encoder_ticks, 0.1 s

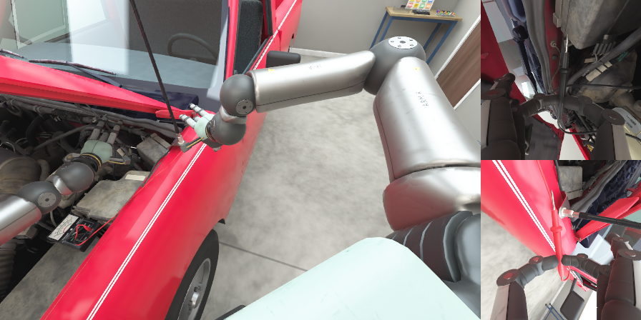R joints 101 42 -102 122 -64 -43 143, 624 -134 1220, 76 9 -64, 59 31 74, 3, tips 0 -13 128, 23 78 145, 0 8 130, -23 88 140. L joints 66 43 -86 90 0 -32 59, 795 159 1157, 91 -24 -34, -21 45 -87, 3, tips 0 12 128, 23 -78 145, 0 -8 131, -23 -77 145. Torso joints 920. Base. Head -25 48. Camera 128 -33 1645, 60 -28 -74, -42 -91 0
3195,2521,893,3431,1315,1561,3672,3,0,-13,128,23,78,145,0,8,130,-23,88,140,2800,2542,1067,3069,2052,1679,2721,3,0,12,128,23,-78,145,0,-8,131,-23,-77,145,920,0,0,2048,1763,2593

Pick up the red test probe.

3185,2513,878,3379,1329,1520,3645,0,0,-4,123,23,79,144,0,-5,122,-23,90,140,2802,2512,1056,3034,2070,1697,2690,0,0,4,124,23,-78,145,0,5,122,-23,-77,145,920,0,0,2048,1763,2593
